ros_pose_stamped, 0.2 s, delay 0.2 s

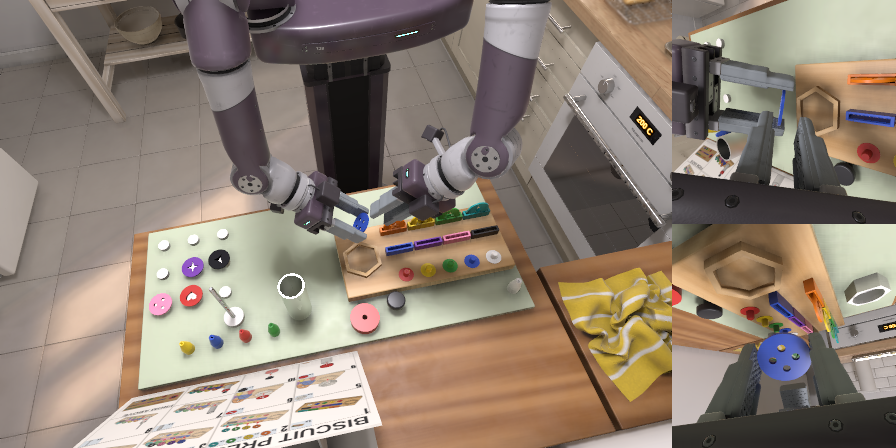R 432 -89 130, 23 73 -65, -95 30 0, 45. L 445 -46 173, -19 -61 -77, 23 73 -64, 22. Base. Camera 824 -169 776, -53 5 -85, 19 98 -6
right_pose: {position: {x: 0.4318, y: -0.0892, z: 0.1299}, orientation: {x: -0.537, y: 0.731, z: 0.248, w: 0.340}}
right_gripper: {position: 0.0451}
left_pose: {position: {x: 0.4454, y: -0.0464, z: 0.1728}, orientation: {x: -0.140, y: -0.929, z: 0.338, w: 0.052}}
left_gripper: {position: 0.0219}
base: {forward: 0.0000, left: 0.0000, turn_left: 0.000}

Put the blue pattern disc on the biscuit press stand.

right_pose: {position: {x: 0.4319, y: -0.0889, z: 0.1299}, orientation: {x: -0.537, y: 0.731, z: 0.248, w: 0.340}}
right_gripper: {position: 0.0420}
left_pose: {position: {x: 0.4414, y: -0.0594, z: 0.1595}, orientation: {x: -0.129, y: -0.933, z: 0.332, w: 0.055}}
base: {forward: -0.0001, left: 0.0000, turn_left: 0.000}
